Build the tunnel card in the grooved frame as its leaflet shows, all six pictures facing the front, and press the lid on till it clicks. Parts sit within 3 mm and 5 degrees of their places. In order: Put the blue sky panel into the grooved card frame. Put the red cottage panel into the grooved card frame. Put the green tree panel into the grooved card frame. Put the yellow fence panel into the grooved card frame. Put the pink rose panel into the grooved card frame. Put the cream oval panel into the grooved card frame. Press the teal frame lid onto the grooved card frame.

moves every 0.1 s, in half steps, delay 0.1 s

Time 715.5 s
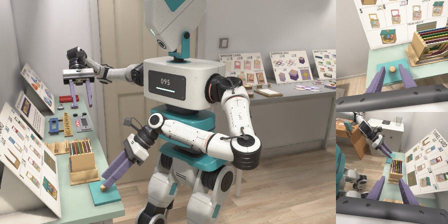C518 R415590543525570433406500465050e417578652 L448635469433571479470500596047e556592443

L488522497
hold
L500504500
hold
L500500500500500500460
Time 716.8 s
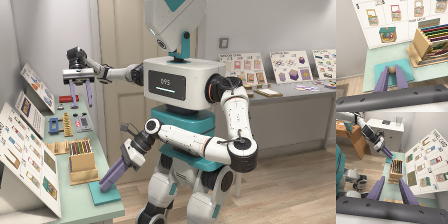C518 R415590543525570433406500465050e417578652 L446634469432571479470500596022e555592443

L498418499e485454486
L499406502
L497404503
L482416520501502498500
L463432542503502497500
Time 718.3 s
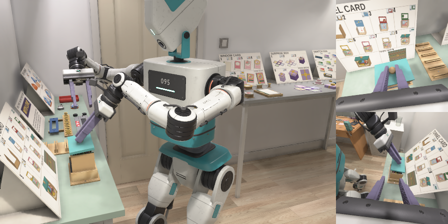C518 R415590543525570433406500465050e417578652 L418609502436576487474494596022e510576457

hold
hold
L502502499
L502508501501500498500
L502510501
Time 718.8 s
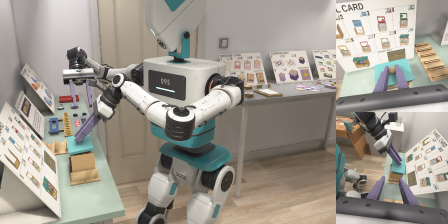C518 R415590543525570433406500465050e417578652 L418609502436576488474494596022e511576457

L500510500
L499508502
L499506504
L498504506496502499500
L499504504490502497500
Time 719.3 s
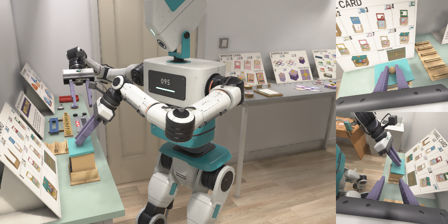C518 R415590543525570433406500465050e417578652 L418612503437576488474494596022e510577457

L501504502490500497500
L506502502
L506502500499500502500
R500500500 L506504500497500510500
L504506501494500513500
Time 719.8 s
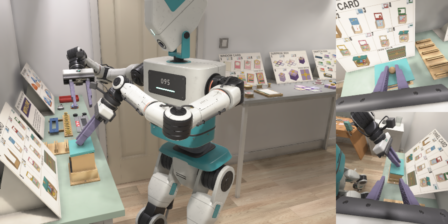C518 R415590543525570433406500465050e417578652 L419613503436575484474499597022e510577458

L501506502495500509500
hold
L498502499
hold
L500500500
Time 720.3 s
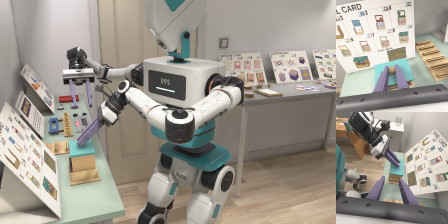C518 R415590543525570433406500465050e417578652 L419614503432571482474500597022e511578457

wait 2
L500504500
L500508500
L502512501
L502518501
L502520501
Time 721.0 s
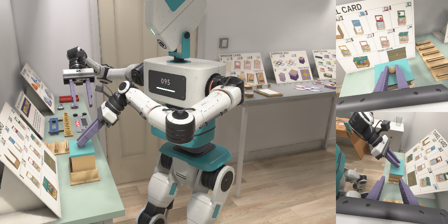C518 R415590543525570433406500465050e417578652 L419614503431570482474500597022e511579457

L500522500
L500522500
hold
L500512500
L500504500
L500500500
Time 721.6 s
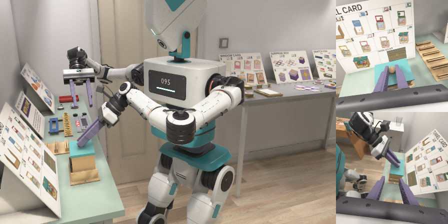C518 R415590543525570433406500465050e417578652 L419614503431570482474500597022e511579457

hold
hold
L500500500501500498522
hold
L500500500500500500500
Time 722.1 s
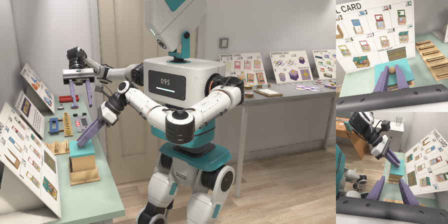C518 R415590543525570433406500465050e417578652 L419614503432571482474500597028e511579457

hold
hold
hold
L504496501
L508486502
L516468502500500500512
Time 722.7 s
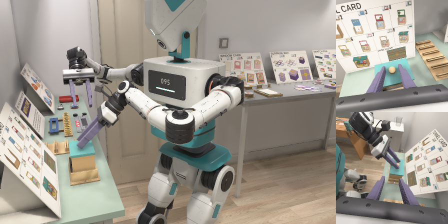C518 R415590543525570433406500465050e417578652 L420613504432571482474500597044e511578457

L528450506
L533440509500500500522
L534436512
L531444509500500500526
L521460506
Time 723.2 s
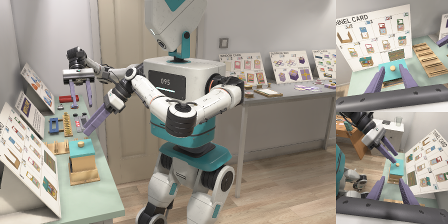C518 R415590543525570433406500465050e417578652 L429597506432571482475500597070e511570456

L512478503
L504490501
hold
hold
hold
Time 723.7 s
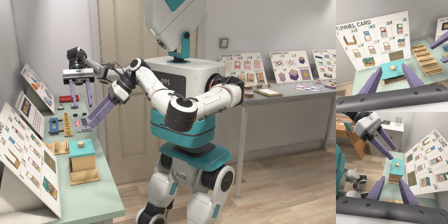C518 R415590543525570433406500465050e417578652 L430594506432571482475500597070e511569455

hold
hold
hold
hold
hold
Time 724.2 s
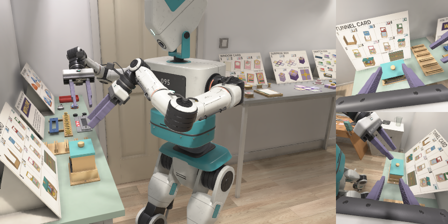C518 R415590543525570433406500465050e417578652 L430594506432571482475500597070e511569456

hold
hold
hold
hold
hold
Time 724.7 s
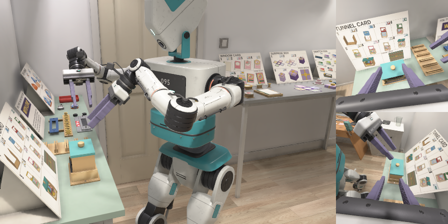C518 R415590543525570433406500465050e417578652 L430594506432571482475500597070e511569456

done
